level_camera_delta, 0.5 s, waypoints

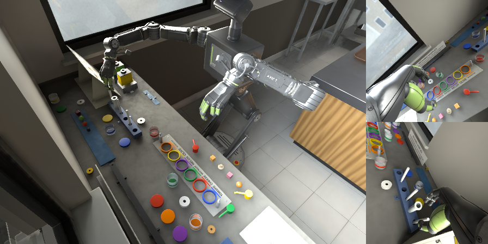R -393 780 1019, -1 100 0, -22 0 -98, 48, tips 15 16 125, 24 78 125, 6 78 125, -10 40 66, -21 39 59. L 119 614 628, 1 100 0, 83 -1 55, 58, tips 15 -11 124, 24 -83 125, 7 -83 125, -10 -40 66, -22 -39 60. Base. Camera 962, 0 73 68, 100 -1 0

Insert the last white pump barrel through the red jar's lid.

R500536466501500500501t500500500i500501500m500500500r500500500l499500500 L500500500500500500501t500499500i500500500m500501500r500500500l500500500 B500500500
